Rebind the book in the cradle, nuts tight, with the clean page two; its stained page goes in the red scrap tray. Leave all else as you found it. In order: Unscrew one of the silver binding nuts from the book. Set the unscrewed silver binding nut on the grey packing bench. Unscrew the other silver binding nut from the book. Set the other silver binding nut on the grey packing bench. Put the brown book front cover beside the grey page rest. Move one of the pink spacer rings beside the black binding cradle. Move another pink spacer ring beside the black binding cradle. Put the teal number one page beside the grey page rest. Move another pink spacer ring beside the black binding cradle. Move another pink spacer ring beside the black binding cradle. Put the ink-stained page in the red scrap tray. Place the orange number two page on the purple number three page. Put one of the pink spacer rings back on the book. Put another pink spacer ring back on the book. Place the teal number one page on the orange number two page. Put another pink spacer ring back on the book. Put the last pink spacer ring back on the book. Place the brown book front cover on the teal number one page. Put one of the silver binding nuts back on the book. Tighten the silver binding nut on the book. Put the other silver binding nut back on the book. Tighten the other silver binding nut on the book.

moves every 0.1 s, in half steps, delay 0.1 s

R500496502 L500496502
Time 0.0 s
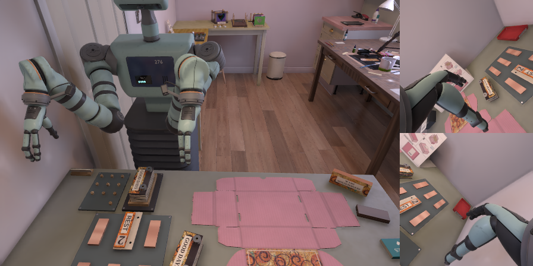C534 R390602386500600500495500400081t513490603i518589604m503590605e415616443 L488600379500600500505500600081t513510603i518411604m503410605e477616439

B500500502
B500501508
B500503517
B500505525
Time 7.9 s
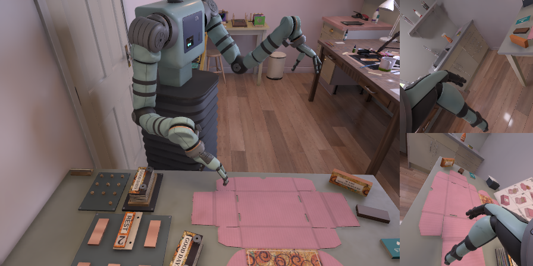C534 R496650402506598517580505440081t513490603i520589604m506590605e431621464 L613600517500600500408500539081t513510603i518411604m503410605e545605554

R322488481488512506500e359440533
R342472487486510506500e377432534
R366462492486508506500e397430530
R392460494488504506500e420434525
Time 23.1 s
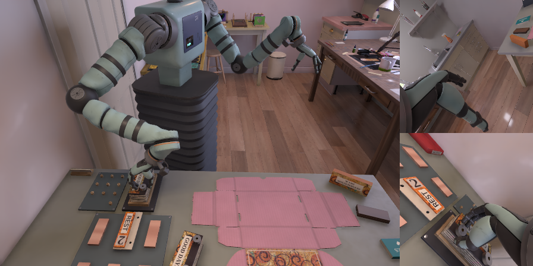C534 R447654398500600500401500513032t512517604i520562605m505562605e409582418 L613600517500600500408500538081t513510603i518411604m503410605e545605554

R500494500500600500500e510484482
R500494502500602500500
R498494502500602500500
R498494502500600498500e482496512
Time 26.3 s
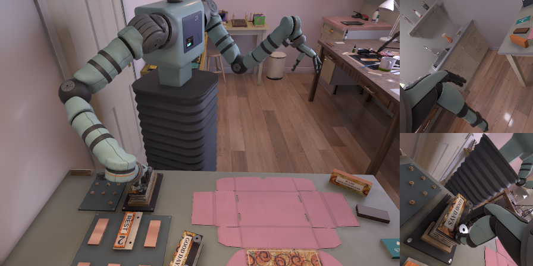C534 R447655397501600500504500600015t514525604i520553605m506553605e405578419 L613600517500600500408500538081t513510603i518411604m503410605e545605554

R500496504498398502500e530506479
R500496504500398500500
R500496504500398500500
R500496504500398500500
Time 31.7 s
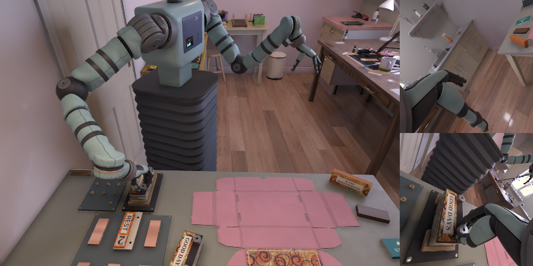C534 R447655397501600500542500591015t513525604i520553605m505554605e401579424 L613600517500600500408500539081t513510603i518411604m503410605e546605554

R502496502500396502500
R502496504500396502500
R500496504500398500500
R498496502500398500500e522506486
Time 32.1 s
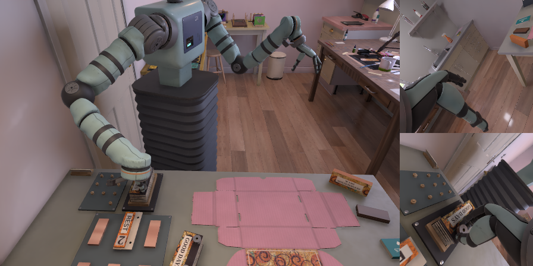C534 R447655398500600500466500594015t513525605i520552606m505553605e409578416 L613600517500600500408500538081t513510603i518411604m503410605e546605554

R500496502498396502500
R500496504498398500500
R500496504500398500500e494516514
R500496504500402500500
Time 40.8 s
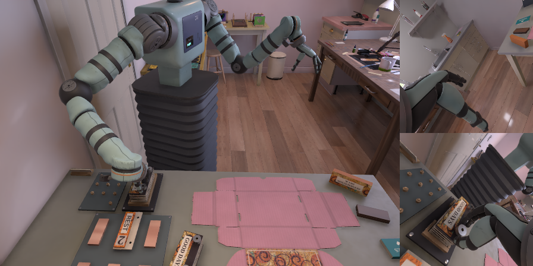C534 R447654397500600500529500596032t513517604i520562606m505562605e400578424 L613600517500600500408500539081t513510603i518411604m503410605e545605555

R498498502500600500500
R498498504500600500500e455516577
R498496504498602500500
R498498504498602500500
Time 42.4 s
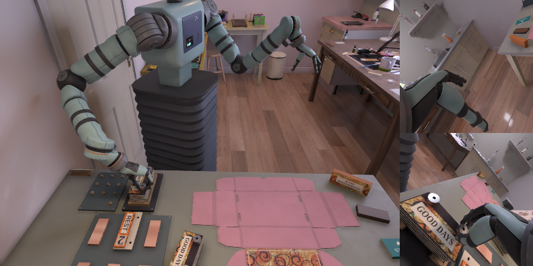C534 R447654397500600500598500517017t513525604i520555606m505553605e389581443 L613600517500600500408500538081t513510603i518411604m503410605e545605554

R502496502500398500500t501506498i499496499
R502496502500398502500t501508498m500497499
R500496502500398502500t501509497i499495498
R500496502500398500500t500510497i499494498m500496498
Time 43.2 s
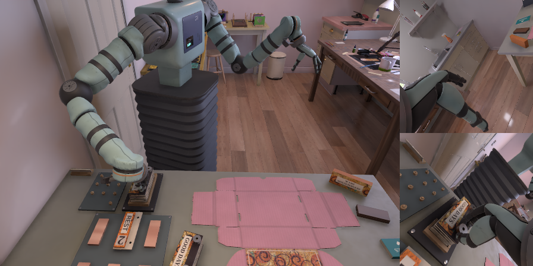C534 R447654397500600500484500599015t514526604i520555605m505553604e407578417 L613600517500600500408500538081t513510603i518411604m503410605e546605554

R500496504500398500500
R500496504500398500500
R500496504498400500500e504512504
R498496504498400500500
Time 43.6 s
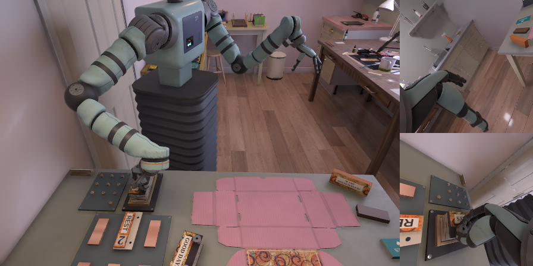C534 R447654397500600500419500559015t514526604i520555605m505553604e410579415 L613600517500600500408500538081t513510603i518411604m503410605e546605554

R498496504500404500500e486520524
R500496504500424500500
R500496502500448500500t500507498i499495499m500497499
R498498502500472500500t500502500i500498500m500499500
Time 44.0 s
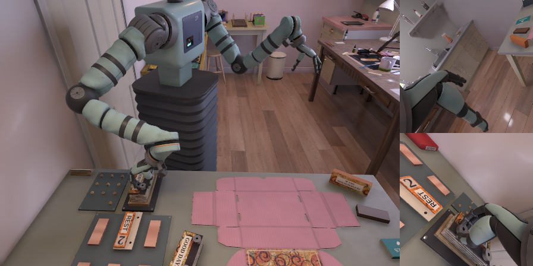C534 R447654398500600500400500499015t513526604i520555605m505553604e407582420 L613600517500600500408500538081t513510603i518411604m503410605e545605554

Rt500499500i500501500m500501500
Rt500499500i500501500m500501500
R500496502t500499500i500502500m500502500
Rt500498500i500503500m500503500
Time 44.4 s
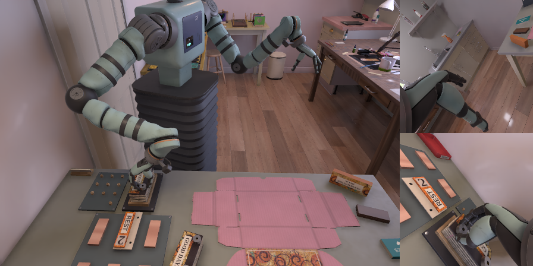C534 R447654398500600501400500491019t513524604i520556605m505554605e407583421 L613600517500600500408500538081t513510603i518411604m503410605e545605554

Rt500495500i500505500m500507500
Rt500495500
Rt499495500
hold
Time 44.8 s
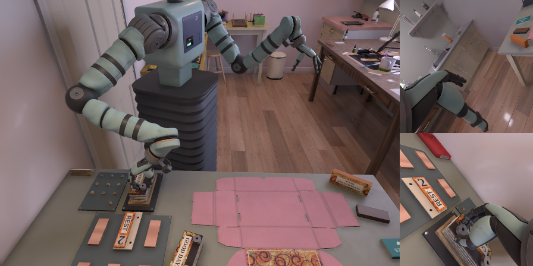C534 R447654398500600500400500491029t513519604i520561605m505560605e407583420 L613600517500600500408500539081t513510603i518411604m503410605e545605554

hold
hold
hold
R498496502498520500500
R498496502498542500500
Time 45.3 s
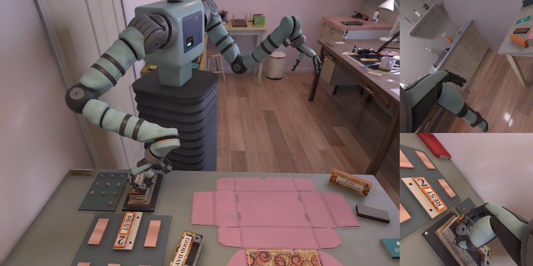C534 R447654398500600500400500497031t513517604i520561605m505561605e407582420 L613600517500600500408500538081t513510603i518411604m503410605e545605554

R500494502500568500500e518490478
R500494500500590500500
R500494500500600500500
R500494502500602500500e500486492
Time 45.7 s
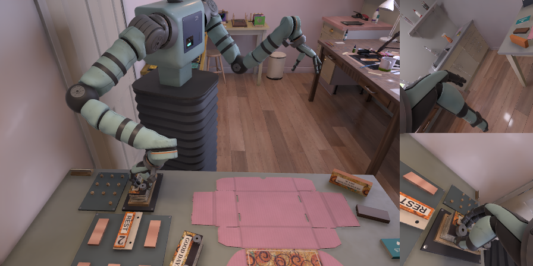C534 R447654397500600500417500556031t513517604i520561605m505561605e410579415 L613600517500600500408500539081t513510603i518411604m503410605e545605554

R500494502500602500500
R498496502500600500500
R498496502500600498500e474502524
R498496502500600498500
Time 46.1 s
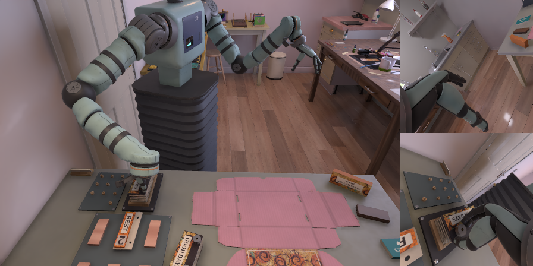C534 R447653397500600500481500598031t513517604i520561605m505561605e407578417 L613600517500600500408500539081t513510603i518411604m503410605e545605555

R498496502500600500500
R498498502500600500500
R498498504498600498500e451512561
R496498504498600500500
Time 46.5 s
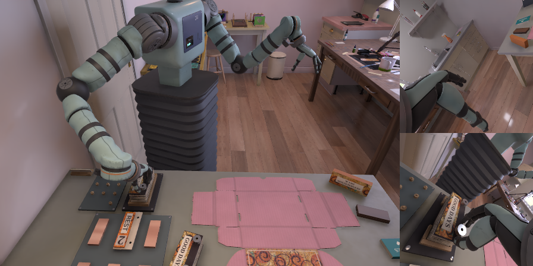C534 R447653397500600500555500583031t513517604i520561605m505561605e397579428 L613600517500600500408500539081t513510603i518411604m503410605e545605555

R496496504498600500500
R498496504498600498500
R500498504498602498500
R500498504498598500500t500502500i500498500m500498500e471510581
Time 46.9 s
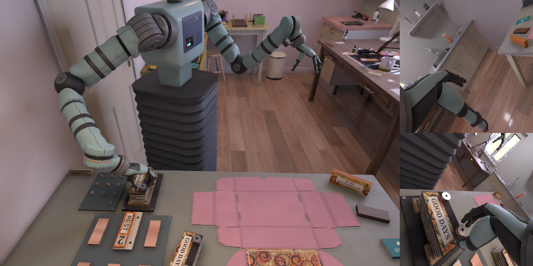C534 R447653397500600500598500520031t513517604i520561605m505561605e388580445 L613600517500600500408500538081t513510603i518411604m503410605e546605554

R500498504498576500500t500504500m500499500
R502498502498552498500t500502500i500498500m500499500
R502500502500526498500t500506500i500495500m500494500
R502504504t500503500i500495500m500491500
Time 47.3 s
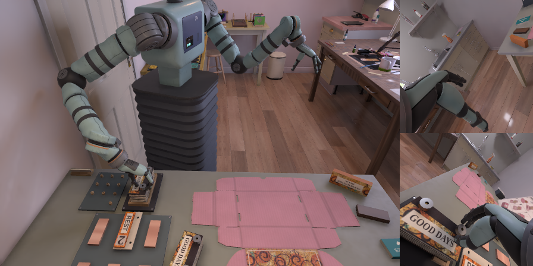C534 R447653397500600500597500478026t513520604i520559605m505559605e385581454 L613600517500600500408500538081t513510603i518411604m503410605e545605554

R502502502498500500500t500503500i500495500m500496500
R502498502498496500500t500503500i500494500m500495500
R500496502500480500500m500502500
R500496502500458502500t500499500i500499500m501500500
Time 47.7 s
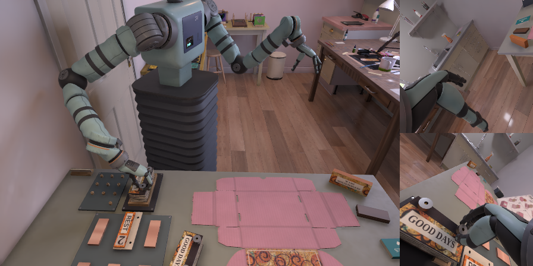C534 R447654397500600500599500484018t513523604i521554606m505553605e386581453 L613600517500600500408500539081t513510603i518411604m503410605e545605554

R500498502500432502500t500504499i499497499m500498499
R500498502500410500500t501509498i499494498m500495499
R500496500500400500500
R502496500500398500500t501509497i499494498m500496498
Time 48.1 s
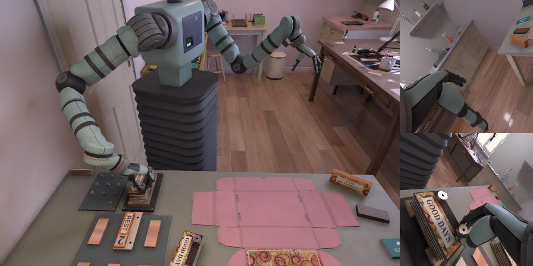C534 R447654397500600499590500544016t513525604i521553606m505553605e391580439 L613600517500600500408500539081t513510603i518411604m503410605e545605554

R502496502500398502500t500510497i498493498m500495498
R502496502500398502500t500511497
R500496502500396502500
R500494502500396502500
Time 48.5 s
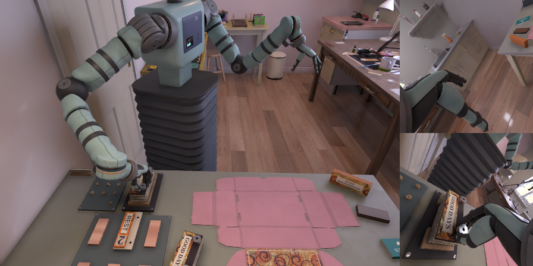C534 R447654397501600500532500595015t514525604i520553606m505553605e401578424 L613600517500600500408500539081t513510603i518411604m503410605e546605554

R500494502500398502500t499510497
R500496502500398502500e539502467
R500496504500398502500
R500496504500398502500
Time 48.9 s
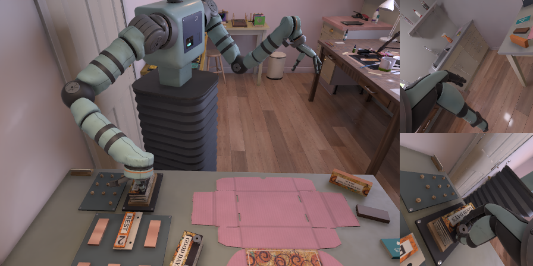C534 R447654397500600500457500590015t513525604i520553606m505553605e408578416 L613600517500600500408500538081t513510603i518411604m503410605e546605554

R500496502498398500500
R500496504500398500500e504512504
R500496504500398500500
R500496504498402500500
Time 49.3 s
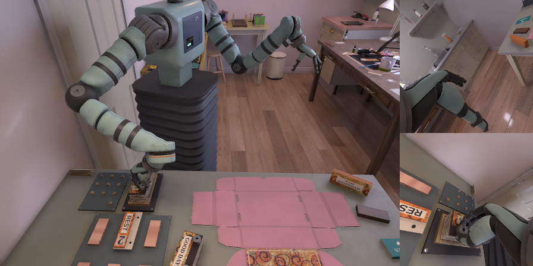C534 R447654397500600500406500533015t513525604i520553606m505553605e410580416 L613600517500600500408500539081t513510603i518411604m503410605e546605554

R498496504498424500500e482518526
R498496502500448500500t500508498i499495498m500496498
R498498502500472500500t500503499i500498499m500499499
Rt500499500i500501500m500501500
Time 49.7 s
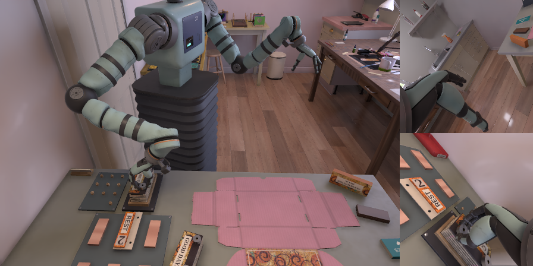C534 R447654398500600500400500491016t513524604i520553605m505553605e407582420 L613600517500600500408500538081t513510603i518411604m503410605e546605554

Rt500499500i500501500m500501500
Rt500498500i500502500m500502500
Rt500498500i500503500m500503500
Rt500494500i500508500m500507500
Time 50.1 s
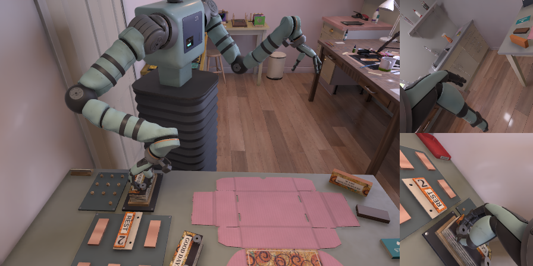C534 R447654398500600500400500491021t513522604i520556605m505555605e406582420 L613600517500600500408500539081t513510603i518411604m503410605e546605554

hold
Rt500496500i500505500
Ri500501500
R500496502
hold
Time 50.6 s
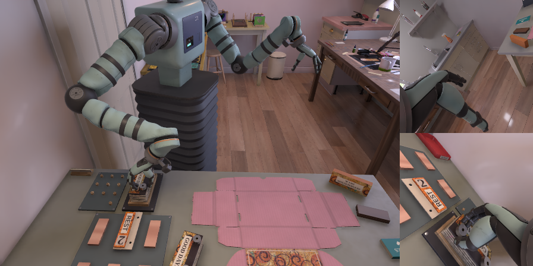C534 R447654398500600500400500491032t512517604i520562606m505561605e406582420 L613600517500600500408500538081t513510603i518411604m503410605e546605554

hold
R500498502500520500500
R500498502500544500500
R500496502500568500500e518488478
R500494502500590500500
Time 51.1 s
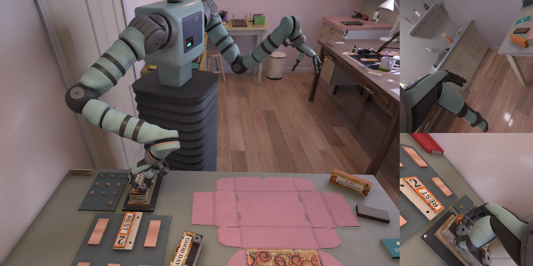C534 R447654398500600500401500513032t512517604i520562606m505561605e409581417 L613600517500600500408500538081t513510603i518411604m503410605e546605554

R500494500500600500500
R500494502500602500500e500490494
R500494502500602500500
R498494502500600500500
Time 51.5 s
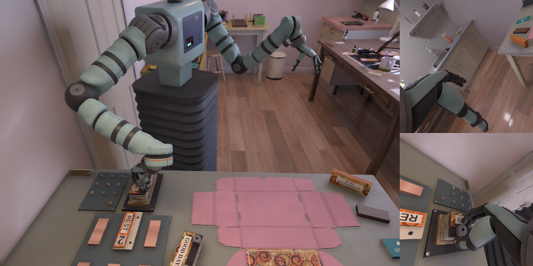C534 R447654398500600500438500578032t512517604i520562606m505561605e409578415 L613600517500600500408500539081t513510603i518411604m503410605e545605554

R498496502500600500500e474500522
R498498502500602498500
R498496502500600498500
R496496502500600500500
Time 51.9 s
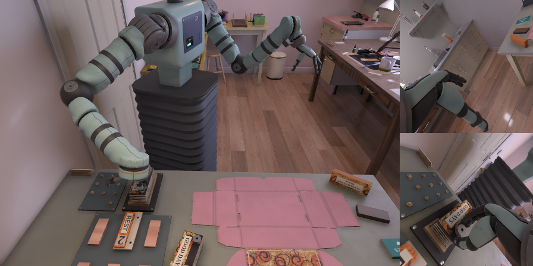C534 R447653397500600500511500599032t512517604i520562606m505561605e402578421 L613600517500600500408500539081t513510603i518411604m503410605e546605554

R496498502498600500500
R498498504498600500500e453514569
R498498504498600500500
R498498504498600500500
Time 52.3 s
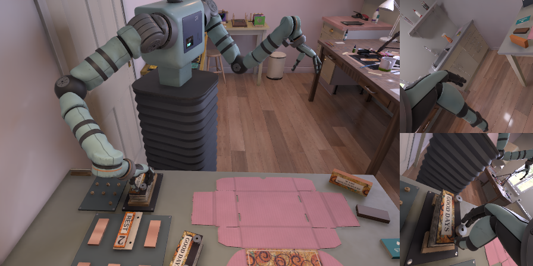C534 R447653397499600500577500564032t512517604i520562606m505561605e392579436 L613600517500600500408500539081t513510603i518411604m503410605e546605554

R500498504498600498500
R500498504498596498500t500502500i500497499m500498500
R500496504498576500500t501503500
R502496504498552500500t500502500i500497500
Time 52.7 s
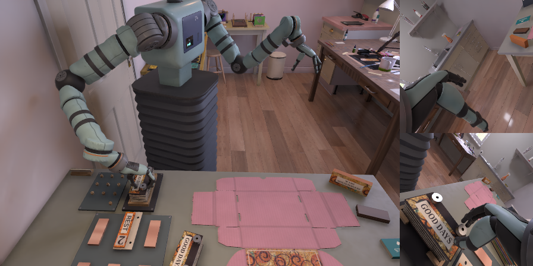C534 R446653397499600501600501495030t512518604i520560605m505561605e386580451 L613600517500600500408500538081t513510603i518411604m503410605e546605554

R502502502498528498500t500506500i500493500m500495500
R502504502t500509500
R502502504500500500500t500503500m500495500
R500498502500494502500t500503500i500501500m500495500
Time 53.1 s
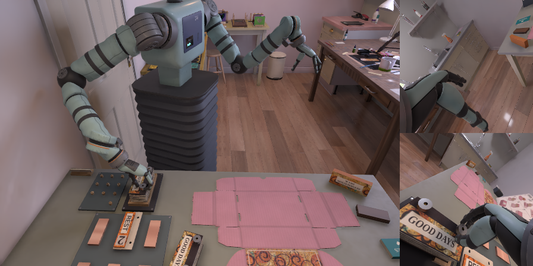C534 R447654397500600500597500477019t513524604i520555605m505556605e385581454 L613600517500600500408500538081t513510603i518411604m503410605e545605554

R500498502500480500500t500497500m500495500
R502498502500460500500t501504499i499498499m500499499
R500498502500432500500t501509498i499495499m500498498
R500496502500408500500t501507499m500499499
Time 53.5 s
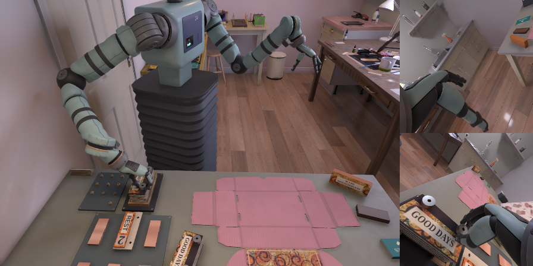C534 R447654397500600500600500499018t513524604i520555605m505553605e387580447 L613600517500600500408500538081t513510603i518411604m503410605e545605554

R502496502500400500500t500507498m500498499
R502496502500398502500t501507498i499495499m500497499
R502496502500398502500t501509498i499494499m500496499
R502496502500398502500t501510497
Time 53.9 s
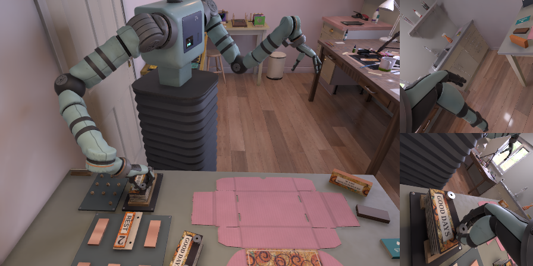C534 R447654397500600500573500569016t513525604i520555605m505553604e396579430 L613600517500600500408500539081t513510603i518411604m503410605e546605554

R500496502500398502500t501511497i499493498
R500496502500398502500t501512496i499492497m500495498
R500496502500398500500i499492498e543502461
R500496502500398500500
